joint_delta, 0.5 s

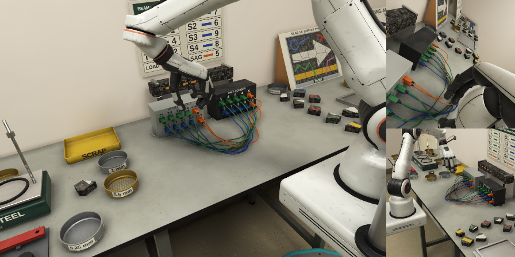R joints -40 28 83 -65 117 102, 537 257 181, 5 0 -100, -10 -99 -1, 41, tips 22 35 176, 34 98 178, 9 98 178, -14 57 94, -30 56 85. Torso joints 468. Base. Camera -204 583 539, 80 -35 -49, -44 -89 -9

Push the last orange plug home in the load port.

done
